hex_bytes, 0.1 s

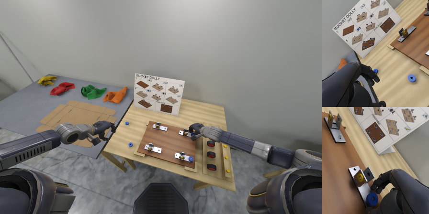R 234 714 362, 0 100 0, -28 0 96, 38, tips 15 20 125, 24 73 126, 6 73 125, -10 40 65, -22 40 58. L -309 596 300, 0 100 1, -43 0 -90, 42, tips 15 -18 124, 24 -75 126, 6 -76 125, -10 -40 66, -22 -39 59. Base. Head 0 49. Camera 758, 0 75 66, 100 0 0

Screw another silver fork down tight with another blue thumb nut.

7FC7F97F78008008009DC8008008008008008008008008008008008008008008008008008008008008008EE800800800800800800800800800800800800800800800800800800800800
